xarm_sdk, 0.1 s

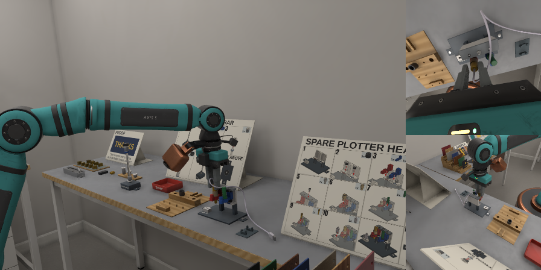R 826 -133 111, 0 0 -100, 20 -98 0, 22. Camera 286 -1141 491, 45 88 -18, 88 -46 -8
arm.set_servo_cartesian([825.7, -133.4, 111.3, -179.9, 0.2, 11.7])
arm.set_gripper_position(168)

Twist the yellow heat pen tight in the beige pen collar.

arm.set_servo_cartesian([825.7, -132.9, 113.8, -179.9, 0.2, 15.7])
arm.set_gripper_position(230)
